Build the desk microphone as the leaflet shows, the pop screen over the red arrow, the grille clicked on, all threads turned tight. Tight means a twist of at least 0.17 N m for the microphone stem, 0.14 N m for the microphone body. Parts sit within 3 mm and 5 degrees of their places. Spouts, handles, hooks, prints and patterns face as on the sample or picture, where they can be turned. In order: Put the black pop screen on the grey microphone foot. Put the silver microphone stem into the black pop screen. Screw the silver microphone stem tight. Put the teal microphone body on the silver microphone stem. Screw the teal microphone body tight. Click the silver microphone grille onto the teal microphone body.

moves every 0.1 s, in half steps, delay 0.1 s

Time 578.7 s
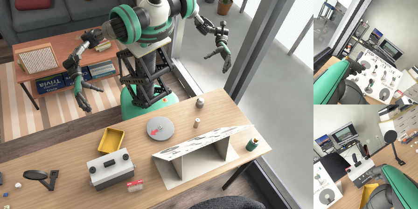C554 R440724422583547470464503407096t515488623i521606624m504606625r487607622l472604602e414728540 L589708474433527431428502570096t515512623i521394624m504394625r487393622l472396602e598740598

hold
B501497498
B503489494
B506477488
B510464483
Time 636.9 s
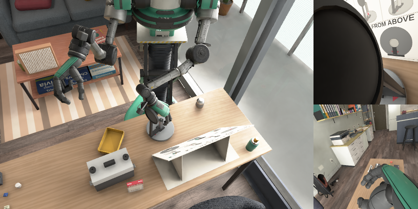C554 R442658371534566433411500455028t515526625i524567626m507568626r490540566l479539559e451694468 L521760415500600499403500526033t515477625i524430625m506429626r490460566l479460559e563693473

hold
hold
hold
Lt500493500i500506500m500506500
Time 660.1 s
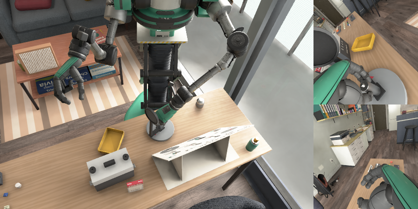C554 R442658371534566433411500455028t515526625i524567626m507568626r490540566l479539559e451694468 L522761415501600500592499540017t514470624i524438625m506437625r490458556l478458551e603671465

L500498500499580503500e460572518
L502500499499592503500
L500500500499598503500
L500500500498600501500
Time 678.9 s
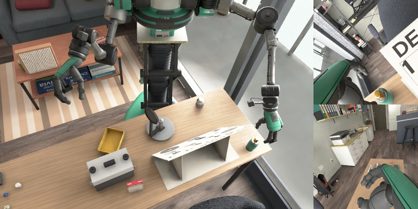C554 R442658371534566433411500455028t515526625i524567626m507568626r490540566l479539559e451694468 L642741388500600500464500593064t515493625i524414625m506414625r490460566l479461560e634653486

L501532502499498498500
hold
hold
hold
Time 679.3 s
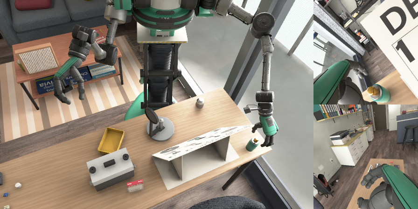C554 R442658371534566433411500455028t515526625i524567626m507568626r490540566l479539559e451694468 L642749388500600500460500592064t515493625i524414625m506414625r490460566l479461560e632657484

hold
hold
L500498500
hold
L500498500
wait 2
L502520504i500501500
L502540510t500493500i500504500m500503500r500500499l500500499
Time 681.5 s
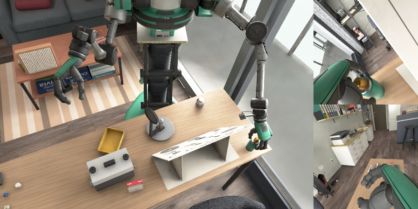C554 R442658371534566433411500455028t515526625i524567626m507568626r490540566l479539559e451694468 L642764390500600500461500592047t515484624i524422625m506422625r490460566l478461559e627666480

Lt500497500i500505500m500505500
Lt500496500i500499500m500505500
Lt500495499i500502499m500502499r500500499
Lt501488498i499506499m500504498r500500497l501499498
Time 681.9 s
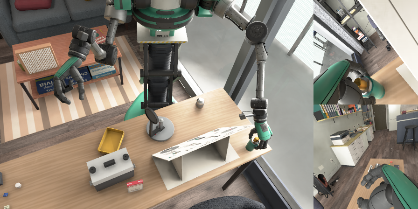C554 R442658371534566433411500455028t515526625i524567626m507568626r490540566l479539559e451694468 L642764390500600500461500592042t515482624i524424626m506426626r490460566l478461559e627666480

Lt501483497i499509499m500507498l501499497
Lm500508498r500500497
Lt501483497i499510499m500509498r500500497l501500498
Lr500500497l501500498
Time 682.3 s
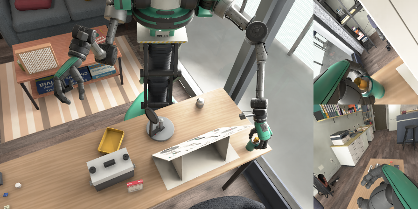C554 R442658371534566433411500455028t515526625i524567626m507568626r490540566l479539559e451694468 L642764390500600500461500592039t515480624i524425625m506426625r490460563l479461557e627666480

Lr500500497l500500498
Li499509498r500500497l500500498
L500494500
L500472500r500499498l500499498
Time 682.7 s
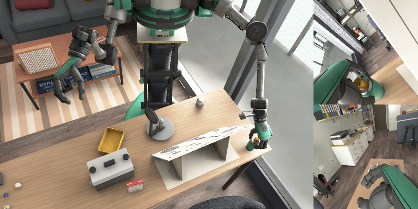C554 R442658371534566433411500455028t515526625i524567626m507568626r490540566l479539559e451694468 L642764390500600500461500592039t515480624i524426626m506427625r490460559l479461554e627666480

L500446500
L506422498
L509410496r500499498l500499499
L512398493500502500500
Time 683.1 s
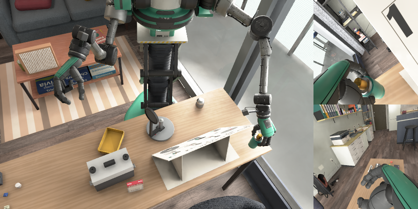C554 R442658371534566433411500455028t515526625i524567626m507568626r490540566l479539559e451694468 L643753390500600500460500592039t515480624i524426625m506427625r490459558l478459552e631660483

L511390491501504502500e524454523
L511386489501506502500r499498499l500499499e519452520
L509386490500506500500e516458517
L504384490500504500500e513462521
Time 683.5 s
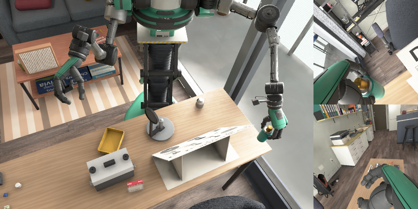C554 R442658371534566433411500455028t515526625i524567626m507568626r490540566l479539559e451694468 L646731388500600500463500593039t515480624i524426625m506427625r490458556l478458551e636651488

L497386493500504500500e510468515
L487388494500506500500e508468514
L477390496e504468509
L459394499500504500500e501464508
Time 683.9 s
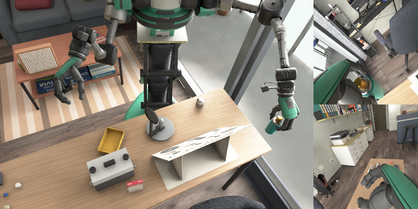C554 R442658371534566433411500455028t515526625i524567626m507568626r490540566l479539559e451694468 L644708386500600500466500594039t515480624i524426625m506427625r490457556l478458551e638644492

L441406504502504499500
L422422510500506500500
L409442515500506500500
L399468522
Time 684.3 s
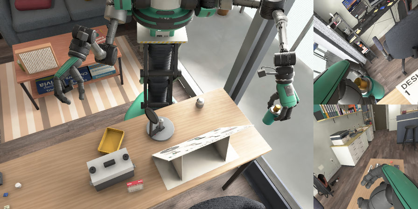C554 R442658371534566433411500455028t515526625i524567626m507568626r490540566l479539559e451694468 L631691387500600500469500595039t515480624i524426625m506427625r490457556l478458551e639638494

L393484524500504500500e493484494
L391500525500506500500e489482489
L392510527
L392522527501504502500
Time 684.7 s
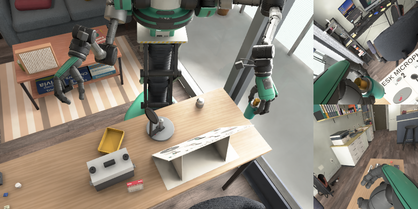C554 R442658371534566433411500455028t515526625i524567626m507568626r490540566l479539559e451694468 L610689391501600499472501596039t515480624i524426625m506427625r490457556l478458551e638634494

L395526528501504502500
L397534529501506502500
L399536528500506500500e472496464
L399540528e469496461
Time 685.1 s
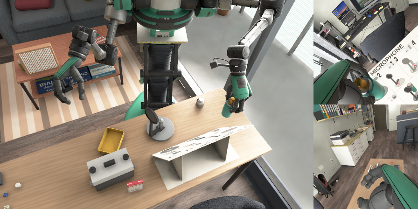C554 R442658371534566433411500455028t515526625i524567626m507568626r490540566l479539559e451694467 L588695396500600500475500597039t515480624i524426625m506427625r490457556l478458551e634634489

L401542527500504500500e463498457
L402548529501506502500e460506456
L404548528501506502500e455510453
L405550528e447512450
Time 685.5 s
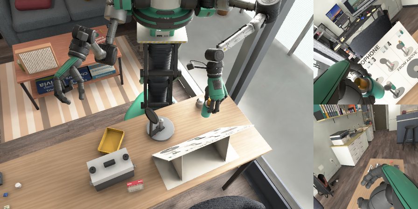C554 R442658371534566433411500455028t515526625i524567626m507568626r490540566l479539559e451694468 L568704402500600500478500598039t515480624i524426625m506427625r490457556l478458551e627634480

L405550528500504500500e443516450
L406554529500506500500e440516453
L408556529
L410560528500504500500t502482496
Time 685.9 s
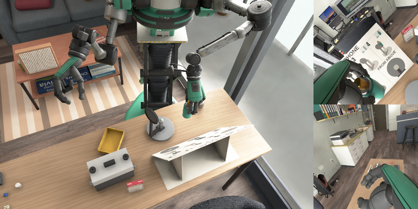C554 R442658371534566433411500455028t515526625i524567626m507568626r490540566l479539559e451694468 L548716407500600500482500598039t515480624i524426625m506427625r490457556l478458551e616636470

L411556525498504501500
L416560528501506502500
L422558525e430536472
L437550521e442530480
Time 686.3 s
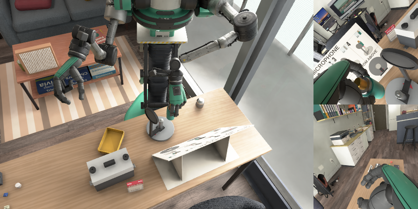C554 R442658371534566433411500455028t515526625i524567626m507568626r490540566l479539559e451694467 L530728412500600501485499599039t515480624i524426625m506427625r490457556l478458551e603644462

L454540514498502501500e454524486
L478524509
hold
hold
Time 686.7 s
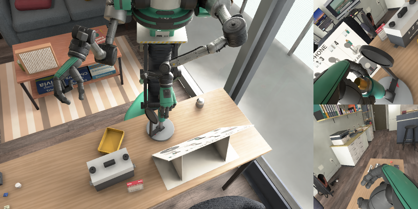C554 R442658371534566433411500455028t515526625i524567626m507568626r490540566l479539559e451694468 L522736414500600500486500599039t515480624i524426625m506427625r490457556l478458551e593649458

hold
hold
Le512528504
Le525556509
